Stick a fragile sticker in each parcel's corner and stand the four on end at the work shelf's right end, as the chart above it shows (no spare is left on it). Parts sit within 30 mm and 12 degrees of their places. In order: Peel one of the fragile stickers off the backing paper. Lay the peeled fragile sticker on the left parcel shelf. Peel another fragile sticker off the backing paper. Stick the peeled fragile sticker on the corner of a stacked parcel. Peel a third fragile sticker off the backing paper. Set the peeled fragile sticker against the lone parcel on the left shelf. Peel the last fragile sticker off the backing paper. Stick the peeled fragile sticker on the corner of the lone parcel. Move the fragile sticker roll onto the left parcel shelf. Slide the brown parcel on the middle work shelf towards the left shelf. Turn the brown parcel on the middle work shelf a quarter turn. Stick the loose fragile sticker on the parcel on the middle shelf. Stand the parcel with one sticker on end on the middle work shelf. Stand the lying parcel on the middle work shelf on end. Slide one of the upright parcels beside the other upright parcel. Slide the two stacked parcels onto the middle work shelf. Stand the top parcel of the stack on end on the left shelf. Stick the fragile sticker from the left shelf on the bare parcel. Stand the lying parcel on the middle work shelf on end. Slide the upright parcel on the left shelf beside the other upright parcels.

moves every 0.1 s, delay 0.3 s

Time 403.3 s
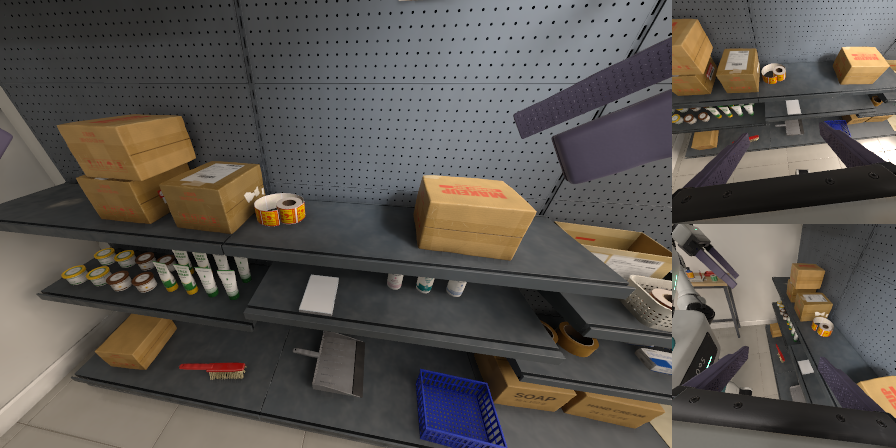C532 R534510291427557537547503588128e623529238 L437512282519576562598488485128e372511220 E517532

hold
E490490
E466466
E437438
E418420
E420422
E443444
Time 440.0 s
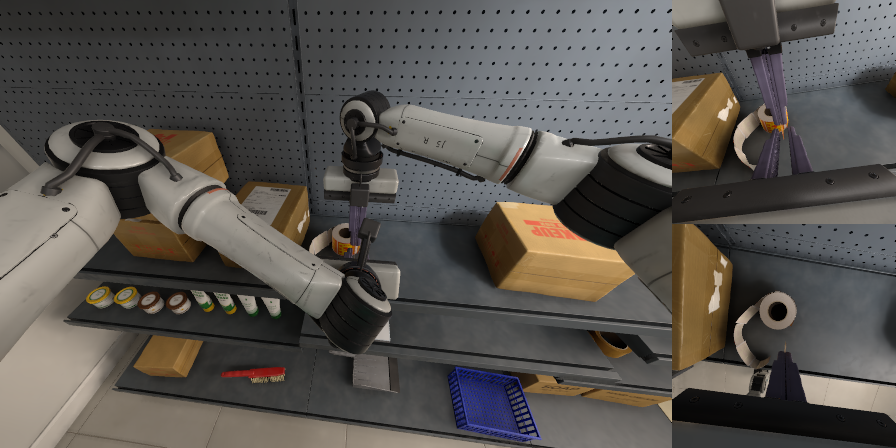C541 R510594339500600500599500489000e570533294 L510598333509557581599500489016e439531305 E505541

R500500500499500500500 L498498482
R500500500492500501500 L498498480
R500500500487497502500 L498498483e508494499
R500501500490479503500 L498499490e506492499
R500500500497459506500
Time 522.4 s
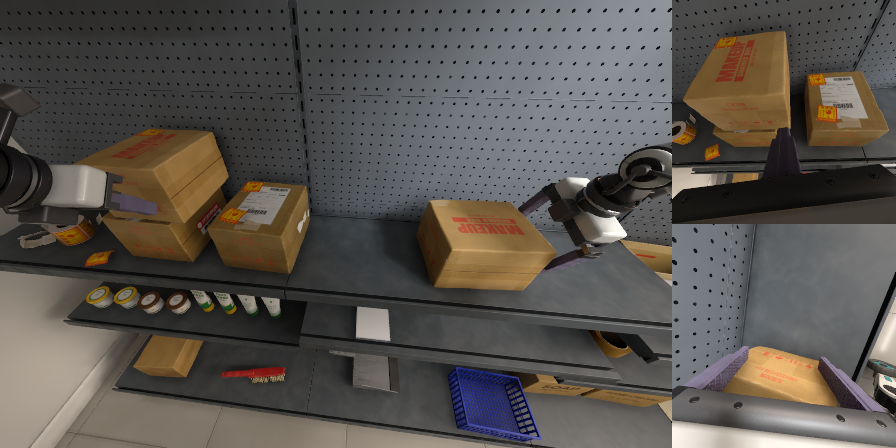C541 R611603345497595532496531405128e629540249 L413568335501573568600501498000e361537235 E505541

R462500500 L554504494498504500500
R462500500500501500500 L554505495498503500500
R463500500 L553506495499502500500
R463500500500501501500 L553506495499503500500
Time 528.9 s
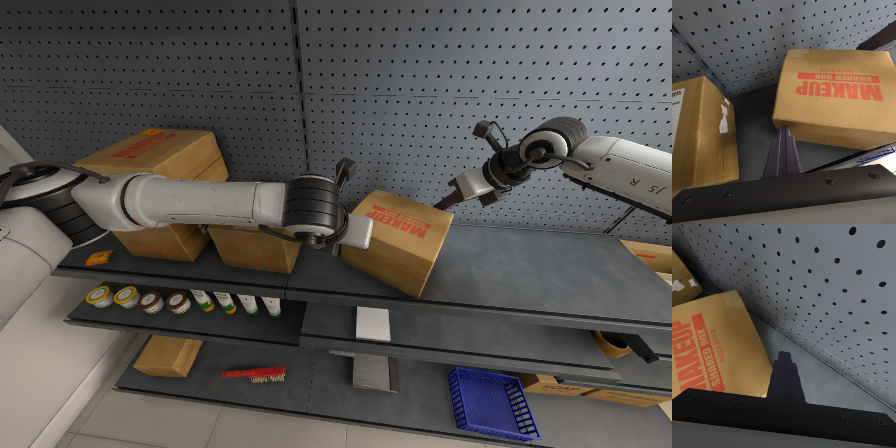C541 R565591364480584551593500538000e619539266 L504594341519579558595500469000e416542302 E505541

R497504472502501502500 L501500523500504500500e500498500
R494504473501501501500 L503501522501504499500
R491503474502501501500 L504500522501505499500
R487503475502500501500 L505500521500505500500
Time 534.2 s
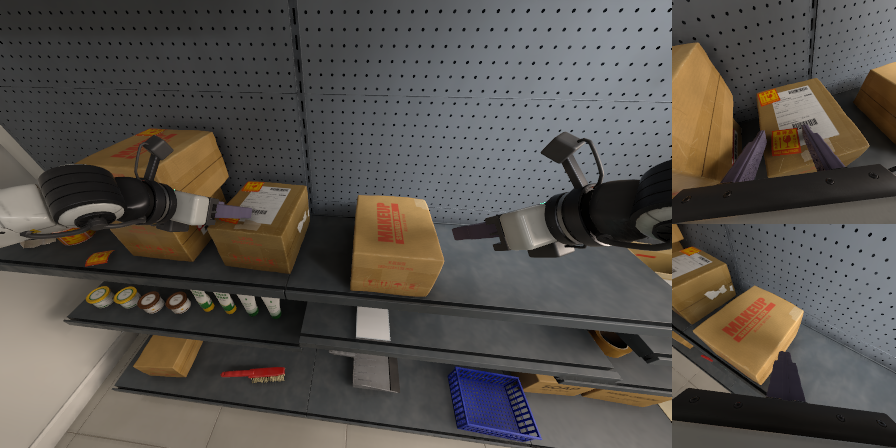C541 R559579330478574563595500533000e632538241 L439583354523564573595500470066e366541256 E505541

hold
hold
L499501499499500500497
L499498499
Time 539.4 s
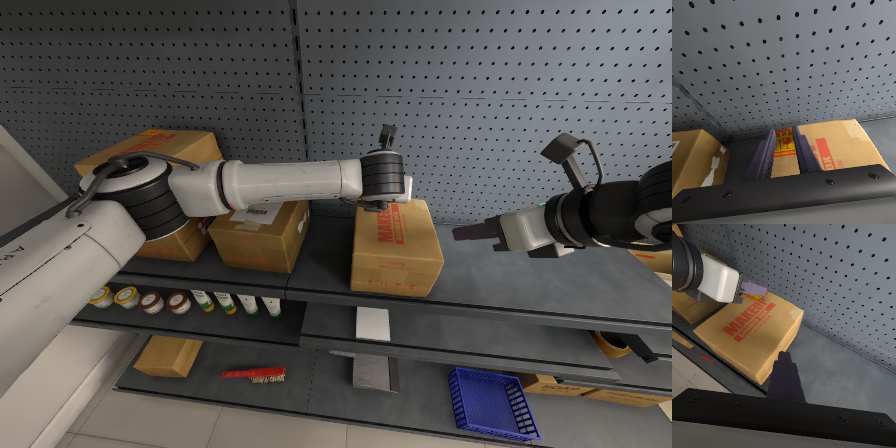C541 R559579330478574563595500533000e632538241 L520583370510563577599500488030e440541305 E505541

L498476479
L497477476
L497480480
L498489489
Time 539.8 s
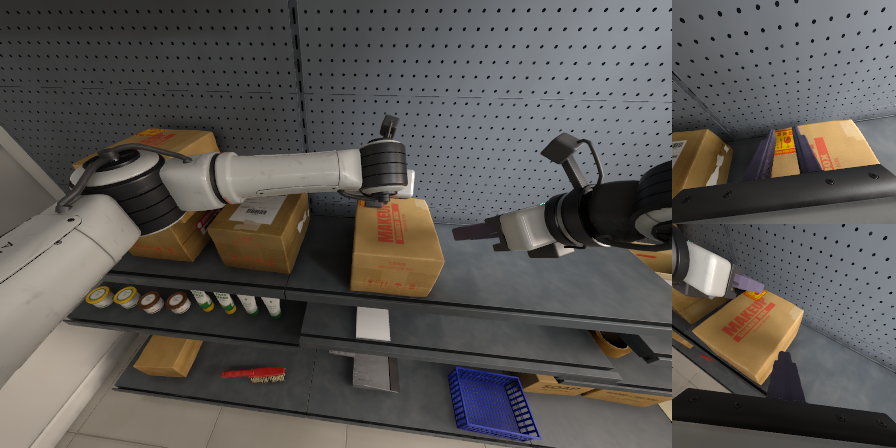C541 R559579330478574563595500533000e632538241 L520578366510564576599500488030e439539305 E505541

L500496496
hold
hold
hold
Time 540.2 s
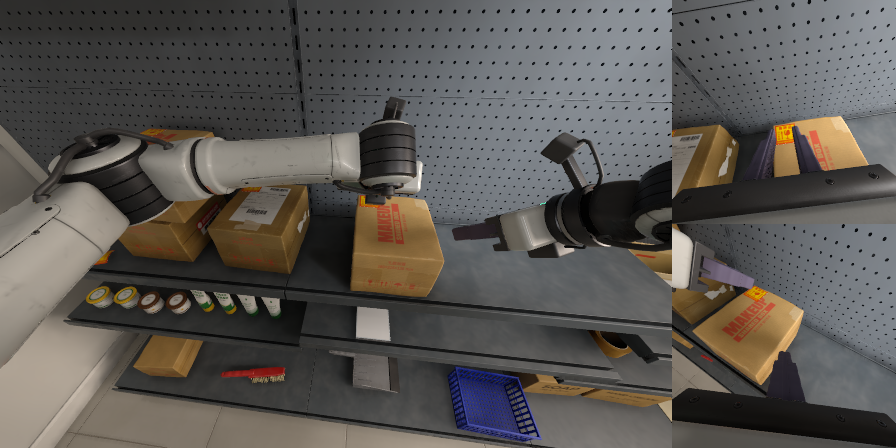C541 R559579330478574563595500533000e632538241 L519572359509564576599500488030e438535305 E505541

Le501508500
Re500500500 Le502520501
Le504526500
L500500500500500500470e505526499
L490501495499501500500e491517499
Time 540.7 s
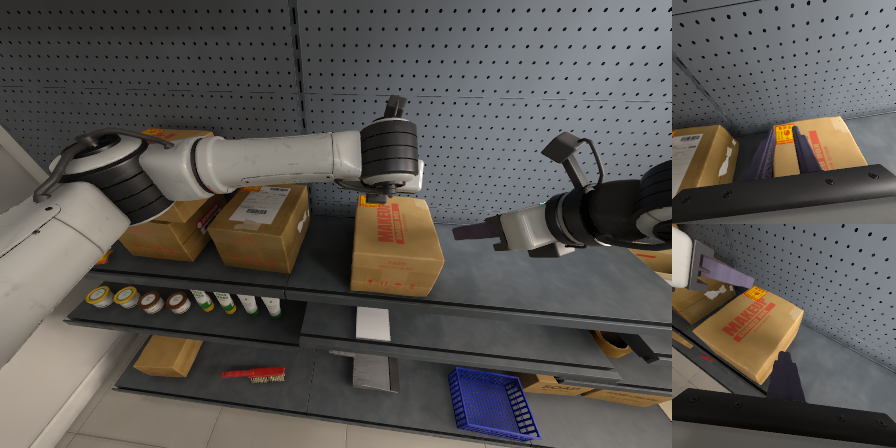C541 R559578330478574563595500533000e632538241 L519570359510564576599500488030e438535305 E505541

L475499489498503501500e471504499
L462498483496505502500e457500497
Re499501501 L455496480494506501500
L453496478494507501500
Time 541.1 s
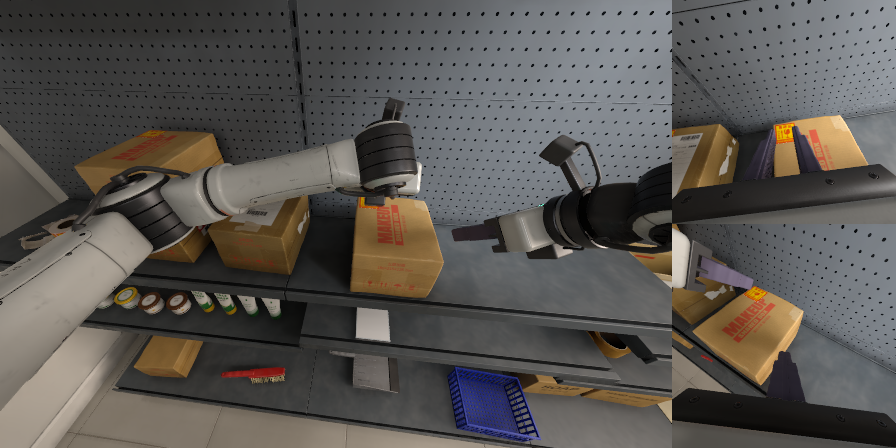C541 R559580330478574563595500533000e632538241 L517572358510565575599500487030e437546305 E505541

L453497478494507502500
L453496478493507502500
L452497478493506502500e450495477
L452499479494505502500
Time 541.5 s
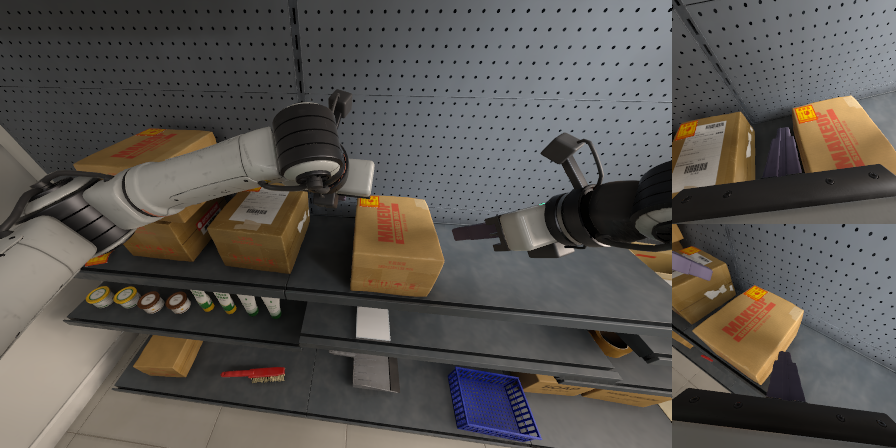C541 R559579330478574563595500533000e632537241 L499570350516570570598500478000e417546302 E505541

L451501480494505502500
L450504482495503501500
L449507485496500501500
L450510488496499501500
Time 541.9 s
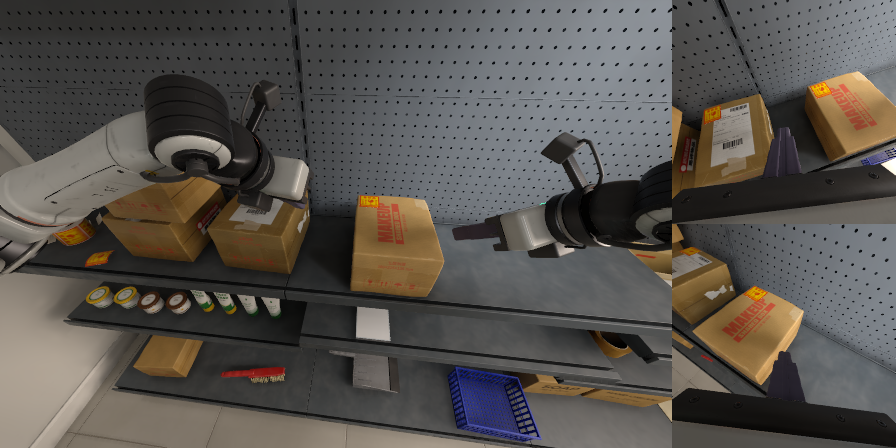C541 R559579330478574563595500533000e632537241 L478569340520576562595500469000e395546292 E505541

L450513490496498501500
L449514491497496501500
L449514491497496501500
L451518492497496501500
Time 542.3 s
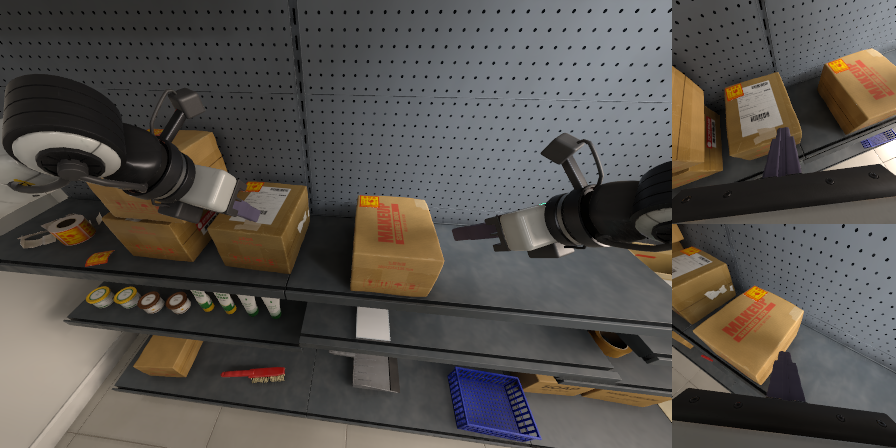C541 R559579330478574563595500533000e632538241 L456571334520580557594500467000e376546274 E505541

L453523495498495501500
L459530500499495501500
L466537505500495501500
L477539510501496500500
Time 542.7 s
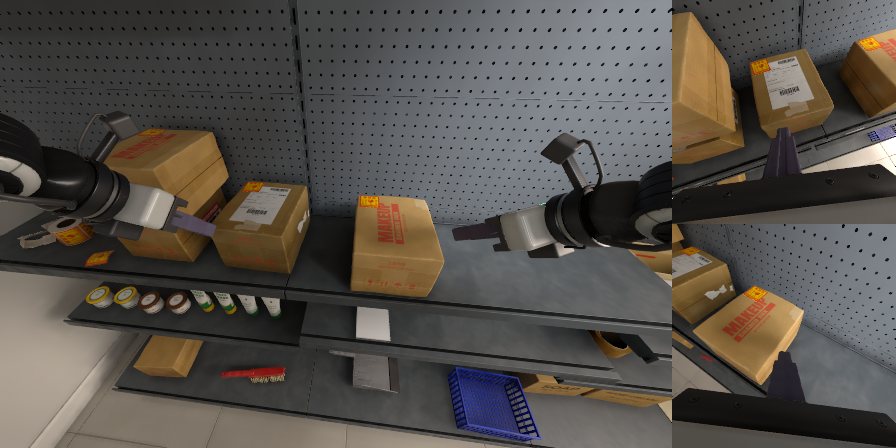C541 R559579330478574563595500533000e632538241 L434578330516582555596499472000e364543251 E505541

L489538514503498499500
L497536517505499499500
L502535520506499499500
L504528525509499499500
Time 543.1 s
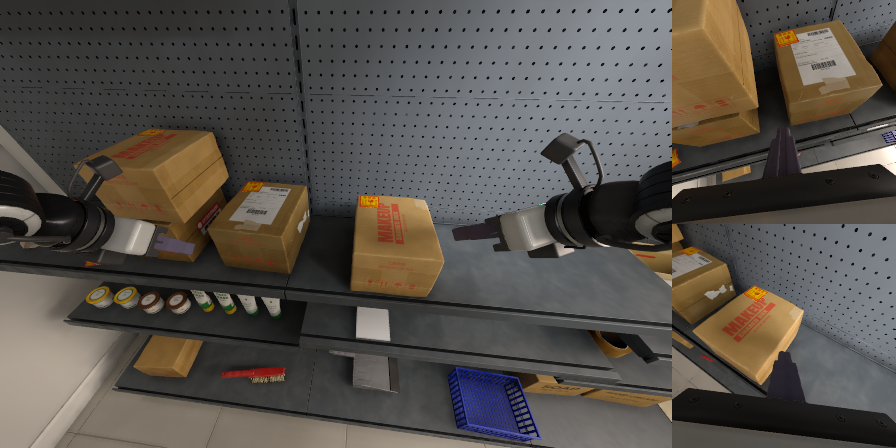C541 R559579330478574563595500533000e632538241 L419593332512582555598500479000e361539238 E505541

L505518530514500498500
L505509532517500497500
L505505532518500496500
L508503527515501496500
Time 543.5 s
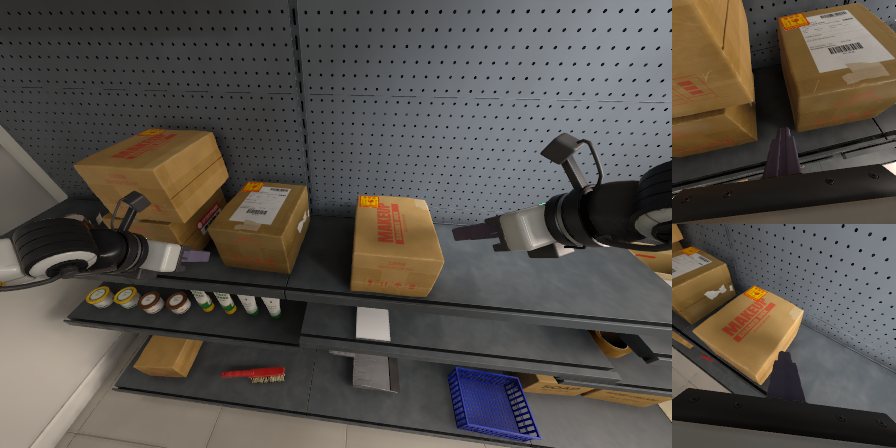C541 R559579330478574563595500533000e632537241 L419608341513576563598500480000e362544242 E505541

L508500518511501498500e504522503
L504498512508500499500e504529495
L507499511507501498500e507539491
L507499512507501498500e512549488
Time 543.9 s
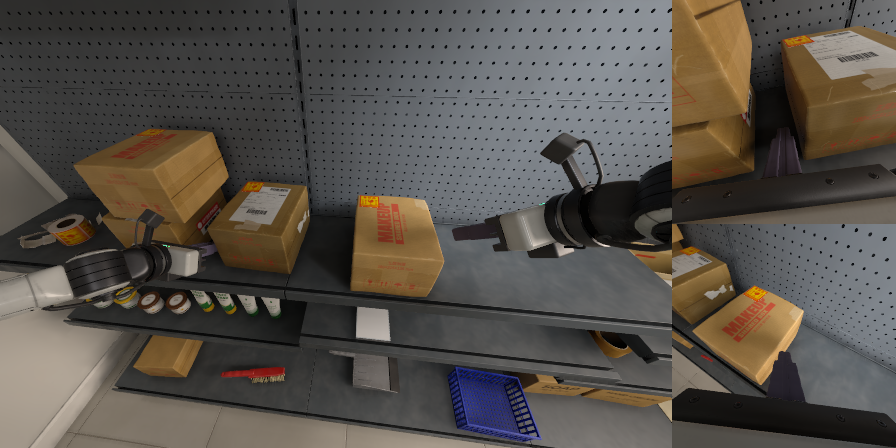C541 R559579330478574563595500533000e632537241 L421612354517558579598500479000e363550246 E505541

L496501512507498498500e518556481
L493502518511498498500e529564479
L499502521514499498500e539566483
L512501512509499498500e536550491
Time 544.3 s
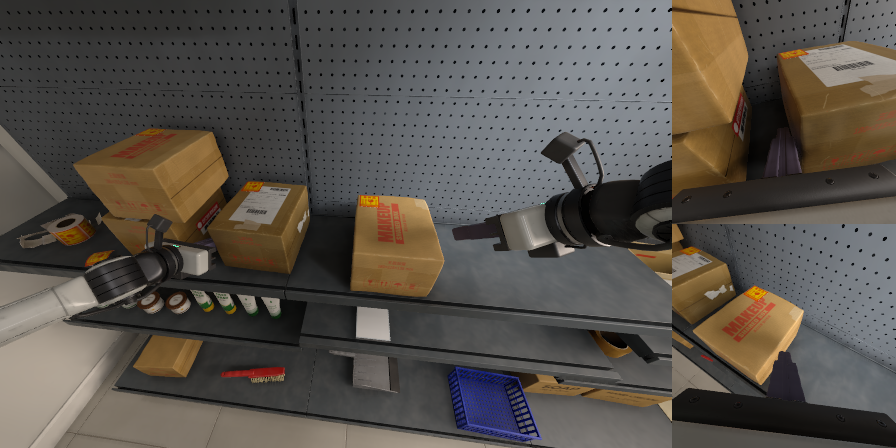C541 R559579330478574563595500533000e632537241 L425611359520549585597500477000e367566243 E505541

L523499501503500499500e529533496
L528498497501501500500e527527498
L531499495501502500500e530528498
L532499496500502500500e534528498
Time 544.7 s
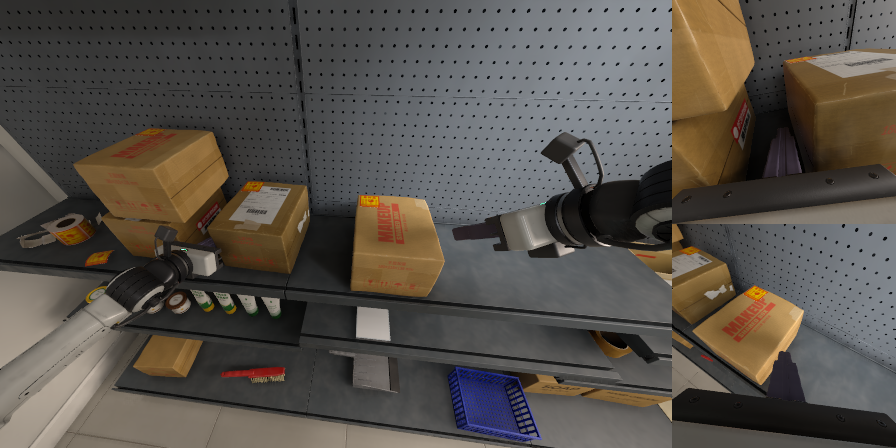C541 R559579330478574563595500533000e633537241 L425612366520535592598500479000e380591236 E505541

L531499496500502500500e538527498
L530499496500502500500e541525497
L525499496500502500500e538520497
L512495496e518509498
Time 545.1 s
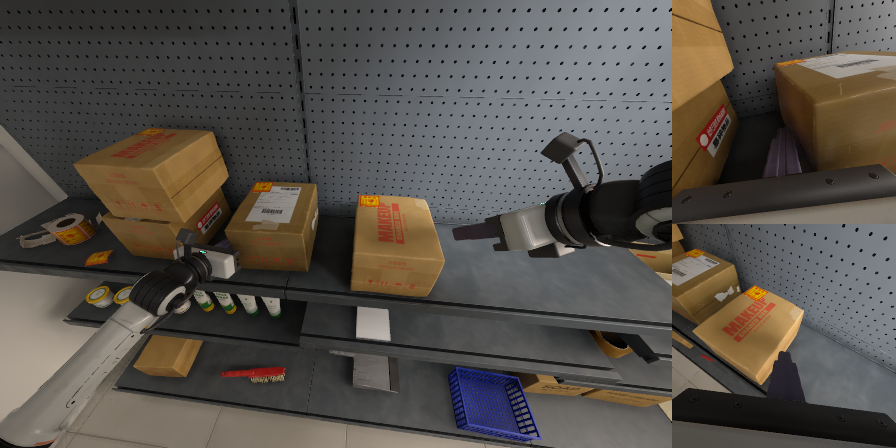C541 R559579330478574563595500533000e633537241 L437612364521534592597500478000e393603235 E505541

L498489495498500500500
L493477490491499501500
L494466485486497502500
L496462482483496503500e488485543
